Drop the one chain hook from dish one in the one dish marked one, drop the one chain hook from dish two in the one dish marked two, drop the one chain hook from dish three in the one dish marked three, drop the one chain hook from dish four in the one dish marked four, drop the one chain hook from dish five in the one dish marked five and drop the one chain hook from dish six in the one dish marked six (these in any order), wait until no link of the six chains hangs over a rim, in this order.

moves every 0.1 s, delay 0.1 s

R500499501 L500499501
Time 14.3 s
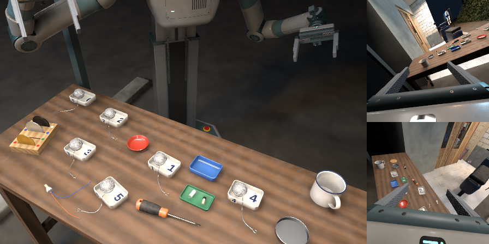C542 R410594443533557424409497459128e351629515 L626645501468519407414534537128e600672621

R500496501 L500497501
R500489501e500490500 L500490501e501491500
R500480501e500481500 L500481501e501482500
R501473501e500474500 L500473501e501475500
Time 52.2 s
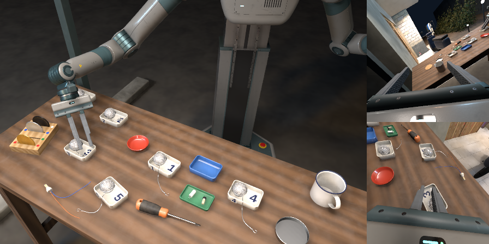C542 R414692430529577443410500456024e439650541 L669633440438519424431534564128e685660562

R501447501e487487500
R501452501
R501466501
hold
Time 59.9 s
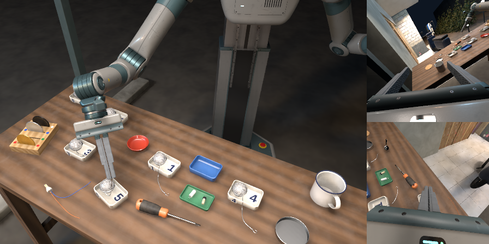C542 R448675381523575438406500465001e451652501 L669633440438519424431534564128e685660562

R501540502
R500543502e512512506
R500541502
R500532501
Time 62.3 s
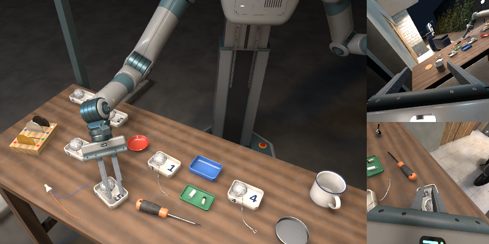C542 R448696381523575438406500466024e456656504 L669633440438519424431534564128e685660562

R500474501
R500463501e493493495
R500455501e492491493
R500453501
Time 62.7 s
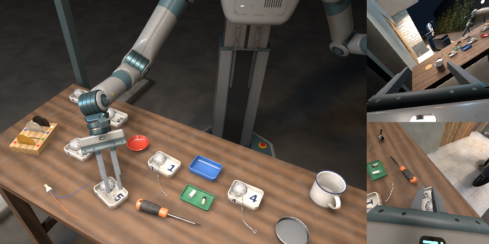C542 R448687381522575438406500466024e454655504 L669633440438519424431534564128e685660562

R500461501
R500471500
hold
R500492501
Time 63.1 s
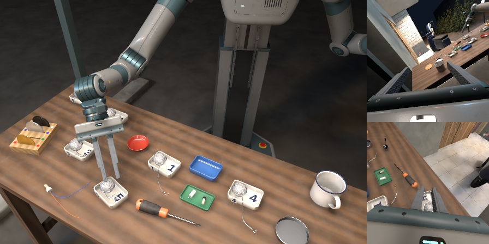C542 R448675381522575438406500466024e451651501 L669633440438519424431534564128e685660562

hold
R500498501
hold
hold
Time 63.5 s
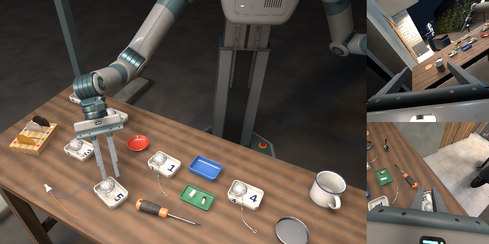C542 R448674381523575438406500466024e450651501 L669633440438519424431534564128e685660562

hold
hold
hold
hold
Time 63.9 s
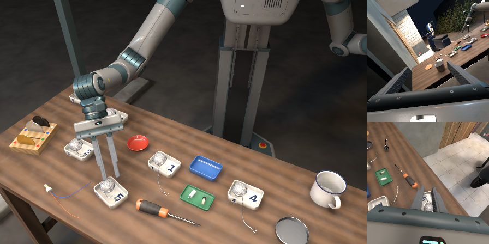C542 R448674381523575438406500466024e450651501 L669633440438519424431534564128e685660562

hold
hold
hold
hold
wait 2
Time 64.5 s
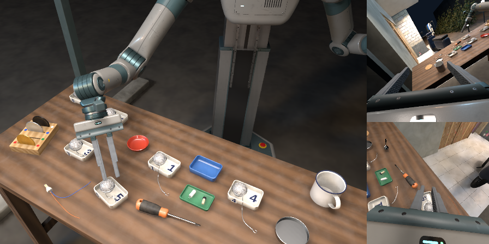C542 R448674381523575438406500466024e450651501 L669633440438519424431534564128e685660562

hold
hold
hold
hold
hold
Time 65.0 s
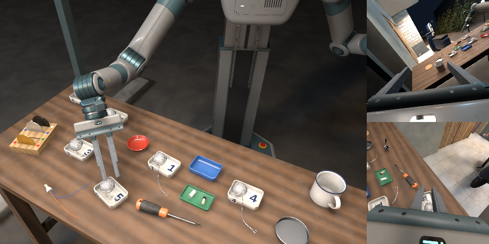C542 R448674381523575438406500466024e450651501 L669633440438519424431534564128e685660562

hold
hold
hold
hold
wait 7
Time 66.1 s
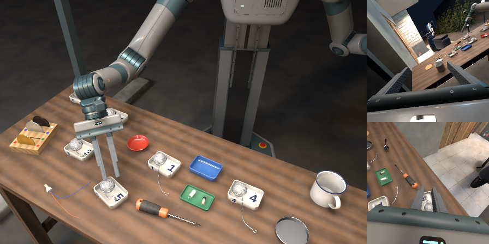C542 R448674381523575438406500466024e450651501 L669633440438519424431534564128e685660562

hold
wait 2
R507501502
R515504504
R528509508500501500500
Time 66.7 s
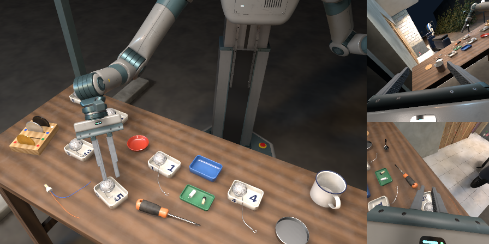C542 R449674381523575438406500466024e451652502 L669633440438519424431534564128e685660562

R540514511500503500500e522521511
R549518513501503500500e529525513
R553519514501503500500
R553521514501503500500
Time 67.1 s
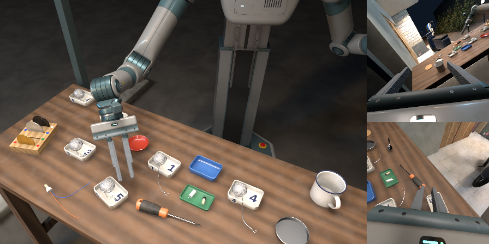C542 R463680384521576438405500468024e459659506 L669633440438519424431534564128e685660562

R551524514501503500500
R545527512
R539530510
R528528508500501500500e524515512
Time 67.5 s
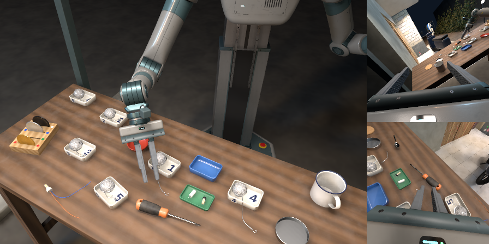C542 R479688388519576438404500471024e469666511 L669633440438519424431534564128e685660562

R519523506
R509513504
R504506502
hold
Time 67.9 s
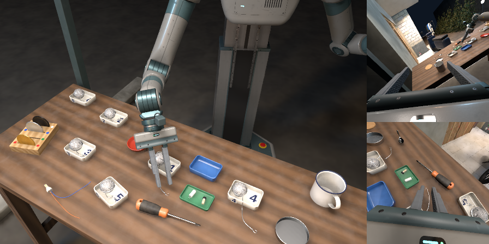C542 R486695390518576438404500472024e473669513 L669633440438519424431534564128e685660562

hold
hold
hold
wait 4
R498503499500500500488
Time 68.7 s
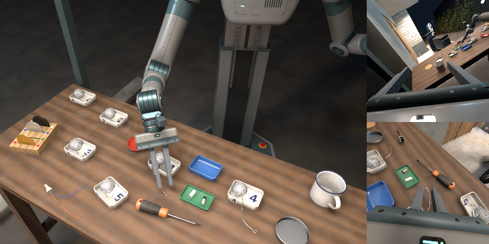C542 R486696390518576438404500472024e474669513 L669633440438519424431534564128e685660562

R496507498
R495510496
R495511496
R496511497
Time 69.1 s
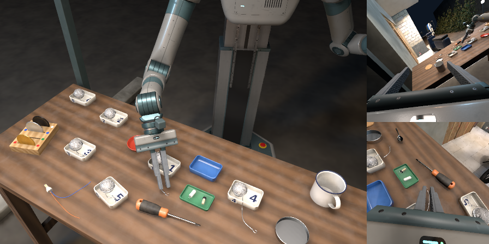C542 R485698389518576438404500472012e473669512 L669633440438519424431534564128e685660562

R498510499
hold
hold
hold
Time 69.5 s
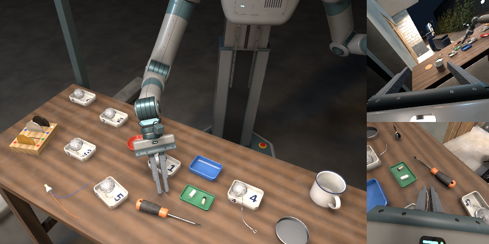C542 R484701388518577438404500472012e474669513 L669633440438519424431534564128e685660562

hold
hold
hold
hold
R500499501500500500497
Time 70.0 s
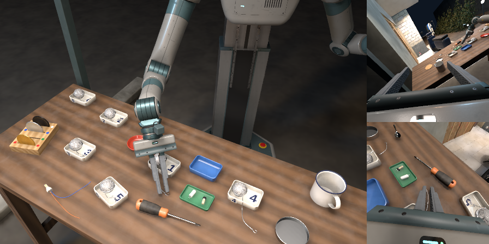C542 R484702388518576438404500472012e474669513 L669633440438519424431534564128e685660562

hold
R500499501500500500497
hold
R499499501500500500497
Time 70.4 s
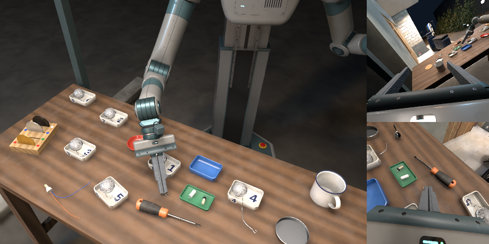C542 R484702388518577438404500472001e474669513 L669633440438519424431534564128e685660562

hold
hold
hold
hold
R500491502
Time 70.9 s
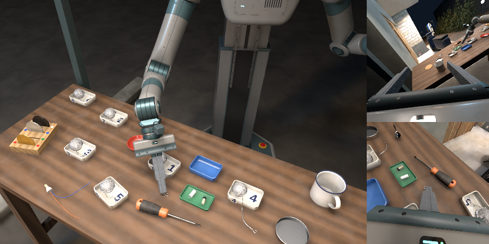C542 R484702388518577438404500472000e474669513 L669633440438519424431534564128e685660562

R500480503
R500464508500497500500
R499452514500493500500e481490496
R499444522501488500500e471486497
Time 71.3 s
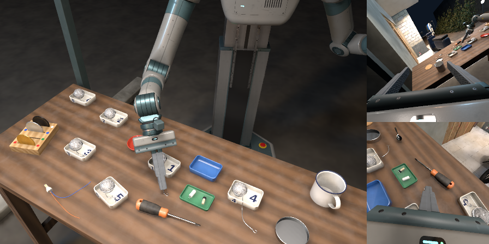C542 R484694389519577439404500471000e470667512 L669633440438519424431534564128e685660562

R500443531501484500500e466483500
R507452541502482501500e466484508
R514464549502481501500e471488516
R517478546502484500500
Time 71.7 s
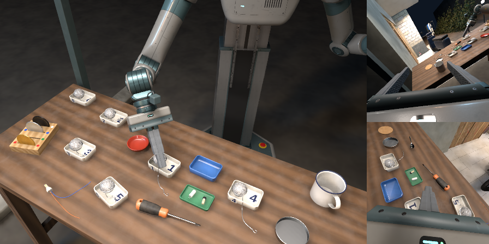C542 R485676400528577443411499455000e460662515 L669633440438519424431534564128e685660562

R515488536501488500500
R510494522501492499500
hold
hold
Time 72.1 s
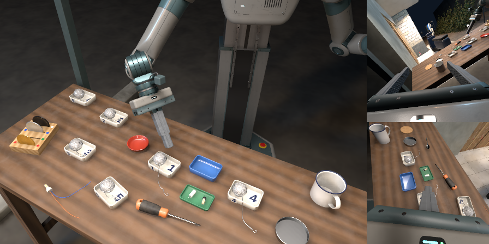C542 R490672411535578448418499443000e456661519 L669633440438519424431534564128e685660562

hold
R500500501500500500500
hold
hold
hold
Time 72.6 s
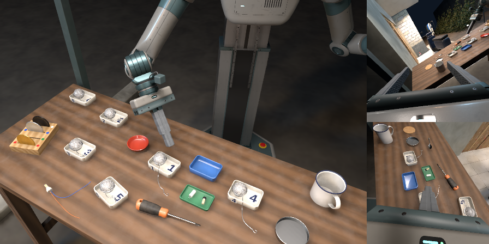C542 R490672411536578449418500442000e456661519 L669633440438519424431534564128e685660562

hold
hold
hold
hold
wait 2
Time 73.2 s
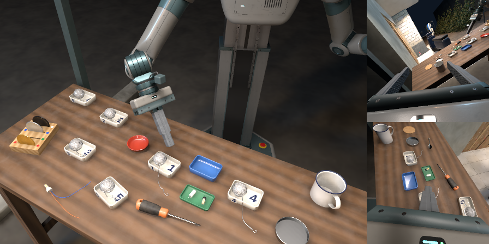C542 R490672411536578449418500442000e456661519 L669633440438519424431534564128e685660562

hold
hold
hold
hold
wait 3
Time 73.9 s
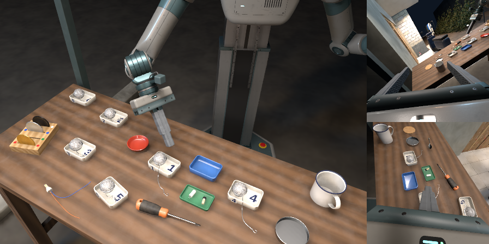C542 R490672411536578449418500442000e456661519 L669633440438519424431534564128e685660562

hold
hold
hold
hold
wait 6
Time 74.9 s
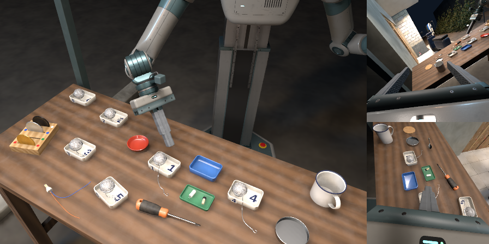C542 R490672411536578449418500443000e456661519 L669633440438519424431534564128e685660562

hold
hold
R498503495499503500524
R497509489499507500500
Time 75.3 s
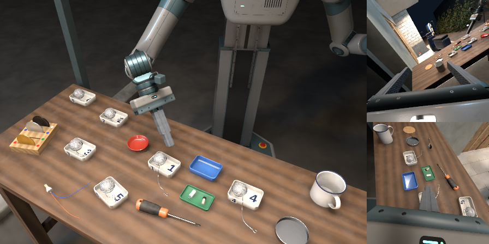C542 R490672411536578449418500443000e456661519 L669633440438519424431534564128e685660562

R496518480499513500500
R494524472499517499500
R493529468498520500500e534516492
R492531467498520500500e537516492
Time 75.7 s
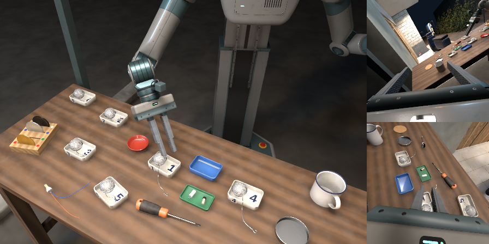C542 R488679404529578444411500455024e463665517 L669633440438519424431534564128e685660562

R493534468498516500500
R494536471499511500500
R495532477
R496525484
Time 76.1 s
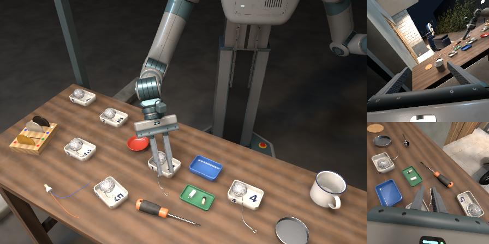C542 R486691393519577439404500471024e472668514 L669633440438519424431534564128e685660562

R497514491
hold
hold
hold
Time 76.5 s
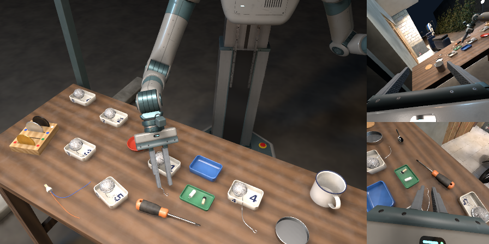C542 R485696389518577438404500472024e473668513 L669633440438519424431534564128e685660562

hold
hold
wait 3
R499503500499500500488
R499508499
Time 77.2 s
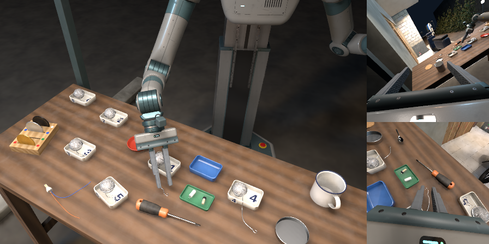C542 R485696389518577438404500472012e473668513 L669633440438519424431534564128e685660562

R498511498
R498511497500499500500
R498511498
R499510499
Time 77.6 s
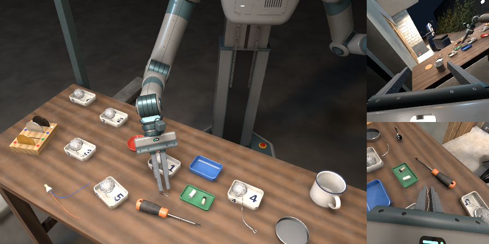C542 R485700388518576438404500472012e474669513 L669633440438519424431534564128e685660562

hold
hold
hold
hold
hold
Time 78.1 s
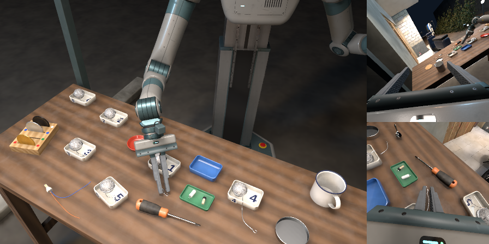C542 R485702388518576438404500472012e474669513 L669633440438519424431534564128e685660562

hold
R499500501
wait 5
R499500500500500500497
hold
R499500500500500500497
hold
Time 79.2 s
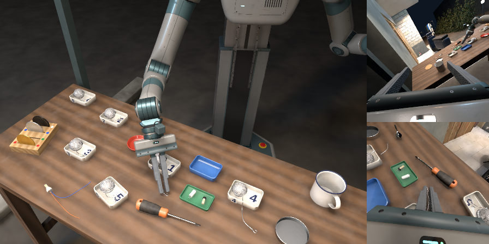C542 R485702388518576438404500472002e474669513 L669633440438519424431534564128e685660562

R499500500500500500497
hold
hold
R499492501
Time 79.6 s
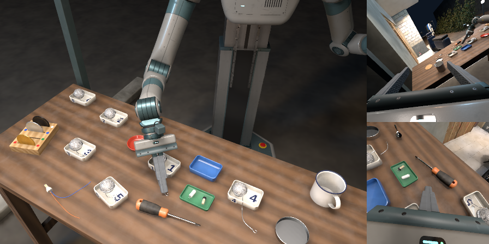C542 R485702388518576438404500472000e474669513 L669633440438519424431534564128e685660562

R499481503
R499464507500499500500e493497497
R499451514500496500500e486493496
R499443522501493500500e478490498
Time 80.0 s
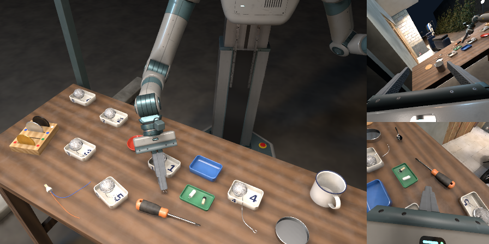C542 R484695390519576438404500471000e471668513 L669633440438519424431534564128e685660562

R500443530501490501500e472487501
R506452540501489501500
R514464547502489500500
R517478545502490500500
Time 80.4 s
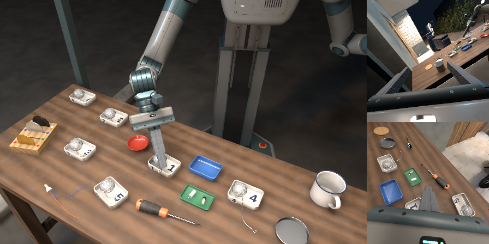C542 R485677400524577441408499461000e463664516 L669633440438519424431534564128e685660562

R515488535501493500500
R510495522501495500500
hold
hold
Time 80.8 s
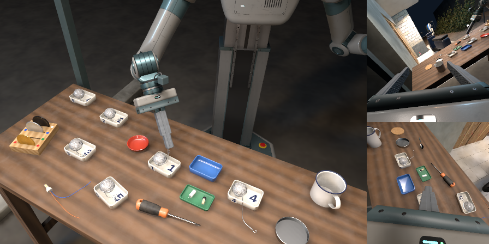C542 R490673411528578444411499454000e460664520 L669633440438519424431534564128e685660562

hold
hold
hold
hold
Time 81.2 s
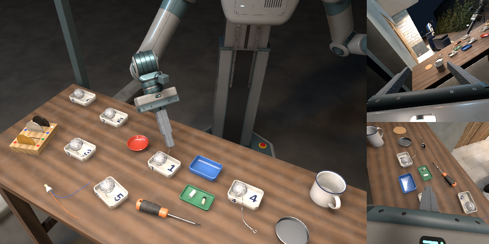C542 R490673411529578444411500454000e460664520 L669633440438519424431534564128e685660562

hold
hold
R500501501
R500508501
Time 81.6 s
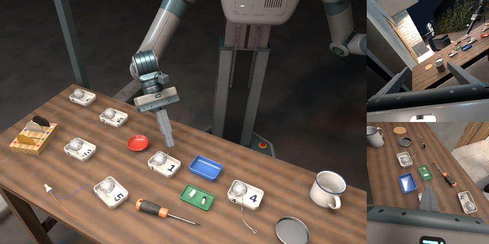C542 R490673411529578445411500454000e460664520 L669633440438519424431534564128e685660562

R500518501e508506508
R500531501e511509514
R500541500500500499500e513510517
R500544501e512509518
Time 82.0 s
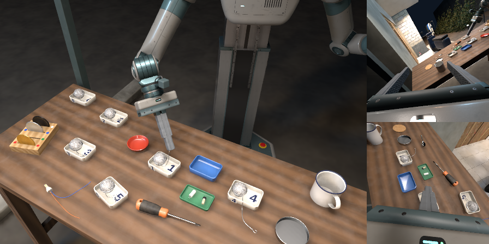C542 R490680411529578445411500454000e463666524 L669633440438519424431534564128e685660562

R500541501
R499534501
R499526501
R499516501
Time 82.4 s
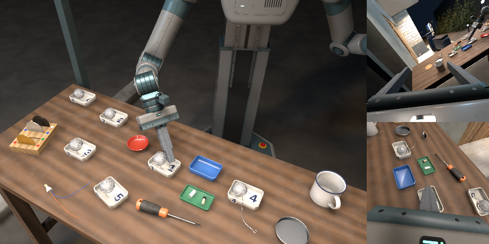C542 R490693411530578445412501453000e466668529 L669633440438519424431534564128e685660562

hold
R500501501
hold
hold
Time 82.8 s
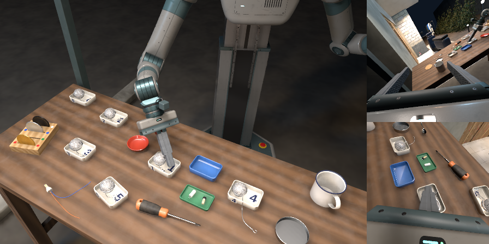C542 R490696411529578445411500454000e466669529 L669633440438519424431534564128e685660562

hold
hold
hold
R500499501500500500524
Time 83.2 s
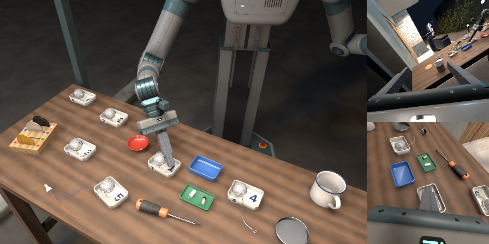C542 R490696411529578445411500454000e466669529 L669633440438519424431534564128e685660562

hold
hold
hold
hold
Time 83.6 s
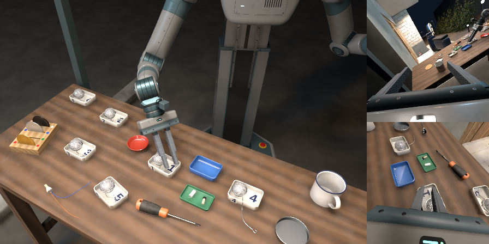C542 R490696411529578445411500454024e466669529 L669633440438519424431534564128e685660562

R500495500
R500490500
R499478500
R499466501
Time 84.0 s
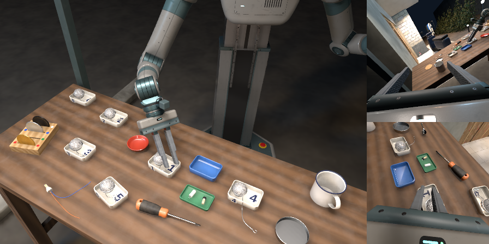C542 R490694411529578445411500454024e465668528 L669633440438519424431534564128e685660562

R499456501e492494484
R500452501
R500456501
R500467501
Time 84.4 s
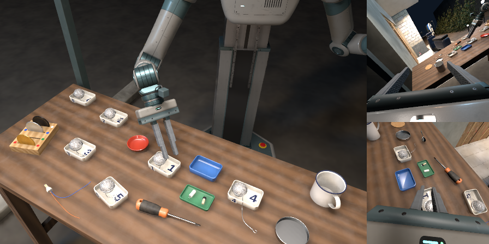C542 R490680411529578444411500454024e462666523 L669633440438519424431534564128e685660562

R500479501
hold
hold
hold
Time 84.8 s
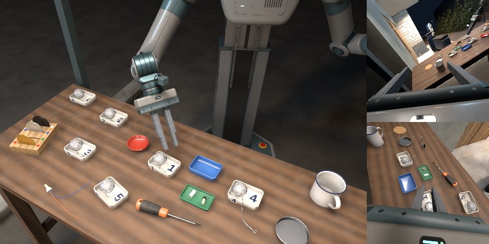C542 R490674411529578445411500454024e461664520 L669633440438519424431534564128e685660562

hold
R506500495
R513502489
R526505478499500500500
